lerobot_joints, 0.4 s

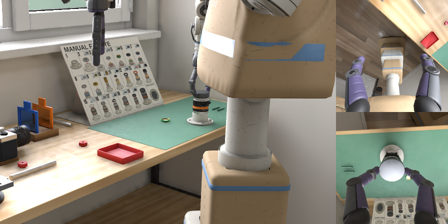R joints 13 110 -94 93 -10 17 41, 30 -673 115, 0 0 -100, 71 71 0, 53, tips 0 -35 146, 0 34 146. L joints 124 -13 -105 78 -74 36 -87, 347 -13 351, 0 0 -100, 0 -100 0, 126, tips 0 75 146, 0 -74 147. Torso joints 574. Base. Camera 260 1179 546, -6 -96 -26, -100 5 3
{"right_j1.pos": 13.3, "right_j2.pos": 110.3, "right_j3.pos": -93.9, "right_j4.pos": 92.9, "right_j5.pos": -9.6, "right_j6.pos": 16.9, "right_j7.pos": 40.7, "right_grip.pos": 42, "right_thumb_x.pos": 0.0, "right_thumb_y.pos": -35.1, "right_thumb_z.pos": 145.6, "right_index_x.pos": 0.0, "right_index_y.pos": 34.0, "right_index_z.pos": 146.2, "left_j1.pos": 123.7, "left_j2.pos": -13.4, "left_j3.pos": -104.6, "left_j4.pos": 78.4, "left_j5.pos": -74.1, "left_j6.pos": 36.0, "left_j7.pos": -87.3, "left_grip.pos": 100, "left_thumb_x.pos": 0.0, "left_thumb_y.pos": 74.6, "left_thumb_z.pos": 146.0, "left_index_x.pos": 0.0, "left_index_y.pos": -74.0, "left_index_z.pos": 146.6, "t1.pos": 574.0, "forward.pos": 0.0, "left.pos": 0.0, "turn_left.pos": 0.0}

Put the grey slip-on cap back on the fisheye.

{"right_j1.pos": 13.4, "right_j2.pos": 108.7, "right_j3.pos": -94.6, "right_j4.pos": 91.4, "right_j5.pos": -9.0, "right_j6.pos": 16.8, "right_j7.pos": 40.8, "right_grip.pos": 30, "right_thumb_x.pos": 0.0, "right_thumb_y.pos": -6.5, "right_thumb_z.pos": 136.8, "right_index_x.pos": 0.0, "right_index_y.pos": -8.0, "right_index_z.pos": 130.3, "left_j1.pos": 123.8, "left_j2.pos": -13.9, "left_j3.pos": -104.7, "left_j4.pos": 77.8, "left_j5.pos": -74.1, "left_j6.pos": 36.3, "left_j7.pos": -87.4, "left_grip.pos": 100, "left_thumb_x.pos": 0.0, "left_thumb_y.pos": 74.6, "left_thumb_z.pos": 146.0, "left_index_x.pos": 0.0, "left_index_y.pos": -74.0, "left_index_z.pos": 146.6, "t1.pos": 573.7, "forward.pos": 0.0, "left.pos": 0.0, "turn_left.pos": 0.0}
